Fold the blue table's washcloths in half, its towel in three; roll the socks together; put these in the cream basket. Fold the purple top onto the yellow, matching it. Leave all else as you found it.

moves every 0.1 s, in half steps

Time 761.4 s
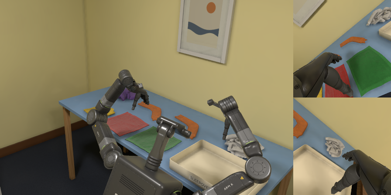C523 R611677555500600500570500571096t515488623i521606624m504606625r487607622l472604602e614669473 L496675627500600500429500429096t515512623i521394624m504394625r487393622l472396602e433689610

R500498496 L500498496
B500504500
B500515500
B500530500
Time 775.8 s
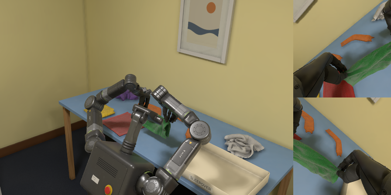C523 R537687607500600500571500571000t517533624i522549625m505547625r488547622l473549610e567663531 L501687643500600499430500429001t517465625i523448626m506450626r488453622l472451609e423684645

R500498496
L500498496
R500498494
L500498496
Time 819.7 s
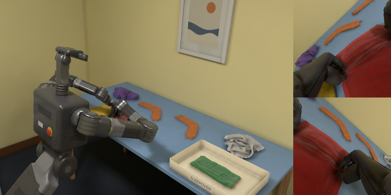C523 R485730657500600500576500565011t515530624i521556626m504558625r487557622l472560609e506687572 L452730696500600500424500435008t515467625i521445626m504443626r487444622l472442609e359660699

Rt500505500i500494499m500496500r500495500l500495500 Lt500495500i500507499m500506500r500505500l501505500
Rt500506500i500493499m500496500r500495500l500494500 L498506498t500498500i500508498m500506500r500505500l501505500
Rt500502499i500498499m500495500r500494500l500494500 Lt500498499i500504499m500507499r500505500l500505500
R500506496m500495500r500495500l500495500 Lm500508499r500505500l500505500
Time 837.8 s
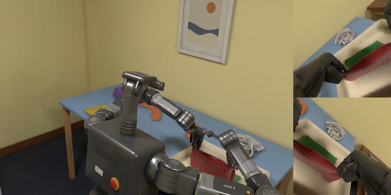C523 R606699521502600502572497569000t515535624i521550626m505550626r487547622l473549609e604669428 L571699558501600502429502430001t515464625i521447626m503448626r487453622l472451609e494638592

R496460500508500492500 L496460498508502490500
R496472500506500494500 L496472498
L496488500
R498496500
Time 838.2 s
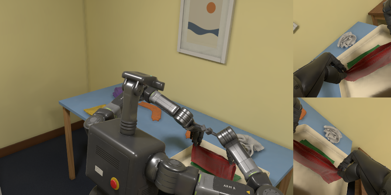C523 R606694521507600506572491569000t515536624i521550626m505550626r487547622l473549609e604668427 L571694558506600506428508431001t515464625i521447626m503448626r487453622l472451609e493635592

hold
hold
hold
R508498510504500498500 L506498510504500496500
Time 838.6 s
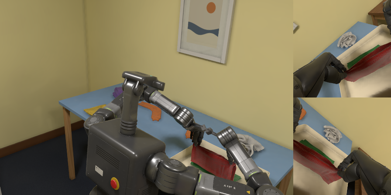C523 R606694521506600506572491569000t515536624i521550626m505550626r487547622l473549609e604668427 L571694558505600506428508431001t515464625i521447626m503448626r487453622l472451609e493635592

R518498520506500494500 L516498520508500492500
R526498526506498492500 L524498526508500492500
R526498526506498492500 L524498526508500492500e504498496
R526498526508500492500 L524498526508500492500
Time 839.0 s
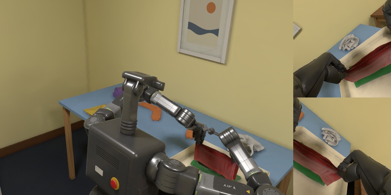C523 R612694526510599510571486569000t515536624i521551626m505550626r487547622l473549609e605669429 L576694562510599511429515431001t515463625i521447627m503448627r487453622l472451609e493636592

R522500524508500492500 L524496526508500490500
R524500524508500492500 L522498526508500490500m502511494
R524500526508500492500 L522498526508500492500
R524500526508500492500 L524498526508498492500
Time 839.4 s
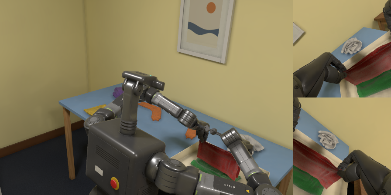C523 R617694531515598515570479568000t515536624i521551626m505550626r487547622l473549609e605670431 L581693568516597516430522432001t515463625i521446627m505447627r487453622l472451609e494637591

R524500526508500492500 L524498528508500492500
R526500528508500492500 L526500528508500490500
R528500530508500492500 L526500530506500492500e506508498
R528502530508500492500 L528502530506500492500e508506496
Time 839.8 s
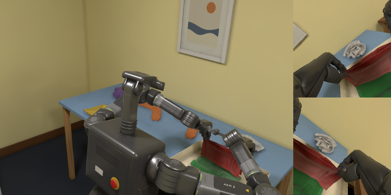C523 R623695537520596520569472567000t515536624i521551626m505550626r487547622l473549609e605672434 L587694574521596521432529433001t516463625i521446627m506447627r487453622l472451609e495639591

R528502528508500492500 L528502530508500492500e510506494
R526504526508500492500 L524504526508500492500
R520504524508500492500 L520506522508500492500
R514514516508500492500 L514516518506500492500
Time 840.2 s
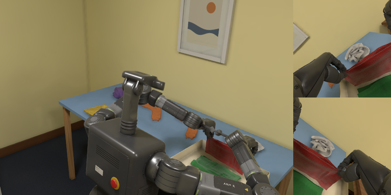C523 R629696543525594525567465565000t515536624i521551626m505550626r487547622l473549609e605674437 L593695579525593525433536435001t516463625i521446627m506446627r487453622l472451609e497640590

R510522512506500492500 L510522512506500492500
R500526502504500494500 L500526504506500494500
R490526494504500496500 L490526494504500496500m499513493
R480520482 L480520484
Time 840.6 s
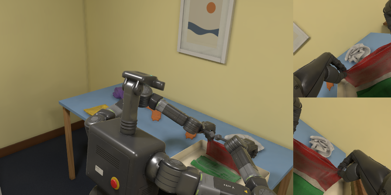C523 R630701544529592528565460564000t515536624i521551626m505550626r487547622l473549609e604677436 L594700580529591529434541436001t516462625i521446627m505446627r487453622l472451609e498644591

R472514474 L472514476e500500500
R468508472 L468510472
R470506474 L470506472
R470504474 L470506474
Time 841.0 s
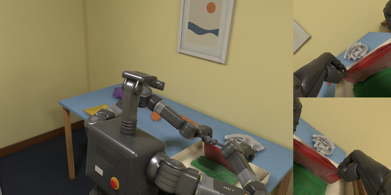C523 R624704539529591529565459564000t515536624i521551626m505550626r487547622l473549609e603678431 L589703575529591529435541436001t515462625i521446627m504446627r487453622l472451609e497645591

R470504472 L470504474
R470500472 L468500474
R472498474 L470500474
R480498482 L480498482
